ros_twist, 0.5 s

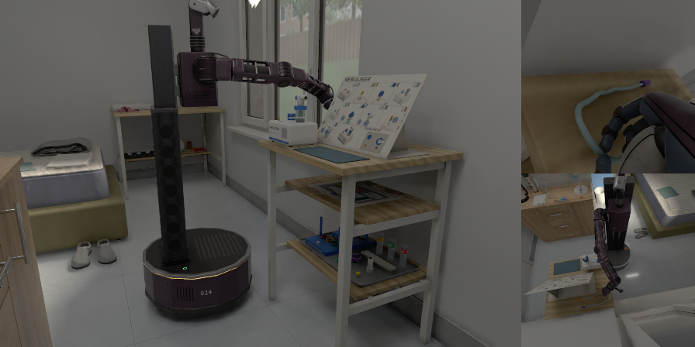R 681 -129 806, 0 0 -100, 60 -80 1, 0, tips 14 27 90, 18 41 91, 5 37 54, -9 35 48, -18 35 44. Base. Camera -153 -1627 1024, 27 93 -25, 96 -28 -1

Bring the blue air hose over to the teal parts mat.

twist: {linear: {x: 0.015, y: 0.010, z: 0.150}, angular: {x: -0.11, y: -0.10, z: 0.16}}
gripper: {position: 0.000}
thumb: {thumb_x: 0.000, thumb_y: 0.000, thumb_z: 0.000}
index: {index_x: -0.001, index_y: -0.002, index_z: 0.000}
middle: {middle_x: 0.000, middle_y: 0.000, middle_z: 0.000}
ring: {ring_x: 0.000, ring_y: 0.000, ring_z: 0.000}
little: {little_x: 0.000, little_y: 0.000, little_z: 0.000}
cmd_vel: {linear: {x: 0.000, y: 0.000}, angular: {z: 0.000}}
